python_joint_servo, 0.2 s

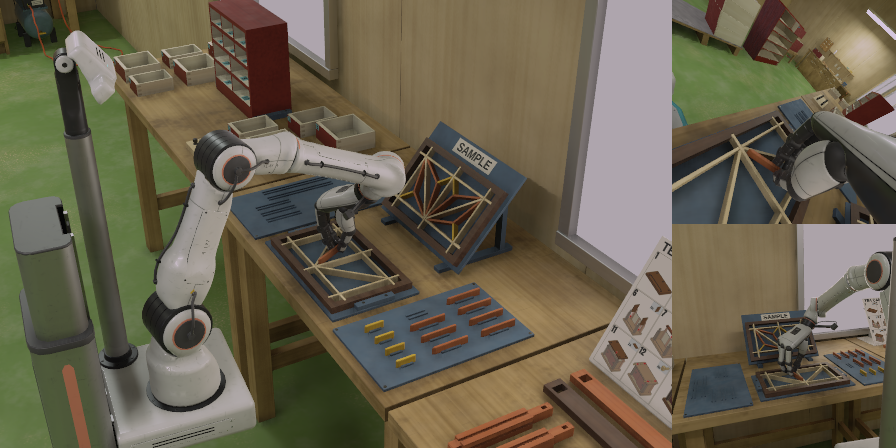R joints -11 17 99 15 91 -150, 511 243 41, 6 12 -99, -46 88 8, 0, tips 21 55 176, 33 76 178, 9 76 178, -14 61 79, -31 59 72. Torso joints 329. Base. Camera -160 -1535 1233, 30 80 -51, 93 -36 -2
arm.servo_j([-0.199, 0.298, 1.731, 0.270, 1.593, -2.625])
arm.gripper.move(0.000)
arm.move_thumb(0.021, 0.055, 0.176)
arm.move_index(0.033, 0.076, 0.178)
arm.move_middle(0.009, 0.076, 0.178)
arm.move_ring(-0.014, 0.061, 0.079)
arm.move_little(-0.031, 0.059, 0.072)
torso.move(0.329)
base.move(0.000, 0.000, 0.000)

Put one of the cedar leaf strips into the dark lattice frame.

arm.servo_j([-0.198, 0.295, 1.736, 0.257, 1.607, -2.620])
arm.gripper.move(0.001)
arm.move_thumb(0.025, 0.084, 0.164)
arm.move_index(0.030, 0.061, 0.172)
arm.move_middle(0.008, 0.062, 0.170)
arm.move_little(-0.030, 0.058, 0.073)
